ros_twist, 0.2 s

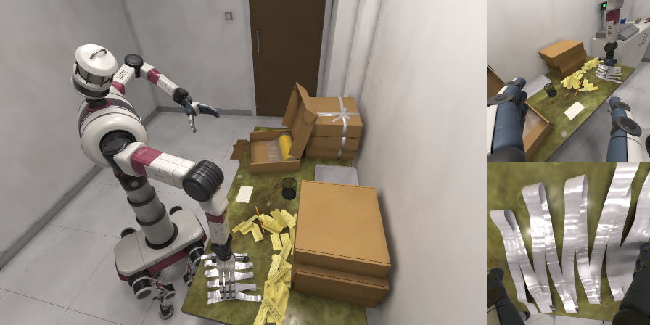R 241 -541 13, 0 0 -100, -50 -87 0, 126, tips 0 -102 125, 23 102 129, 0 102 129, -23 102 129. L 467 48 418, 18 -92 -34, -96 -8 -28, 126, tips 0 76 145, 23 -74 147, 0 -74 147, -23 -74 147. Camera 106 -1087 1078, 34 69 -64, 86 -51 -9

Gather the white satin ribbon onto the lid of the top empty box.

right_twist: {linear: {x: -0.005, y: -0.008, z: -0.023}, angular: {x: 0.00, y: 0.00, z: 0.00}}
right_gripper: {position: 0.126}
right_thumb: {thumb_x: 0.000, thumb_y: 0.000, thumb_z: 0.000}
right_index: {index_x: 0.000, index_y: 0.000, index_z: 0.000}
right_middle: {middle_x: 0.000, middle_y: 0.000, middle_z: 0.000}
right_ring: {ring_x: 0.000, ring_y: 0.000, ring_z: 0.000}
left_twist: {linear: {x: 0.000, y: 0.000, z: 0.000}, angular: {x: 0.00, y: 0.00, z: 0.00}}
left_gripper: {position: 0.126}
left_thumb: {thumb_x: 0.000, thumb_y: 0.000, thumb_z: 0.000}
left_index: {index_x: 0.000, index_y: 0.000, index_z: 0.000}
left_middle: {middle_x: 0.000, middle_y: 0.000, middle_z: 0.000}
left_ring: {ring_x: 0.000, ring_y: 0.000, ring_z: 0.000}
